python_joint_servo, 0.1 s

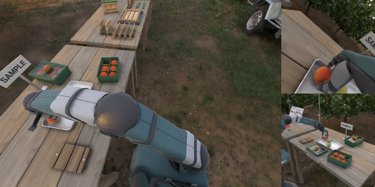R joints -84 41 73 28 0, 116 701 46, 0 0 -100, 10 99 0, 33, tips 15 11 125, 15 76 126, 6 43 74. Torso joints 476. Base. Camera 8 185 594, 53 9 -84, 17 -98 0
arm.servo_j([-1.469, 0.722, 1.283, 0.495, 0.001])
arm.gripper.move(0.033)
arm.move_thumb(0.015, 0.011, 0.125)
arm.move_index(0.015, 0.076, 0.126)
arm.move_middle(0.006, 0.043, 0.074)
torso.move(0.476)
base.move(0.000, 0.000, 0.000)

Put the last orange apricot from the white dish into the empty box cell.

arm.servo_j([-1.469, 0.720, 1.287, 0.493, 0.001])
arm.gripper.move(0.017)
arm.move_thumb(0.016, 0.017, 0.124)
arm.move_index(0.016, 0.070, 0.125)
arm.move_middle(0.006, 0.043, 0.071)
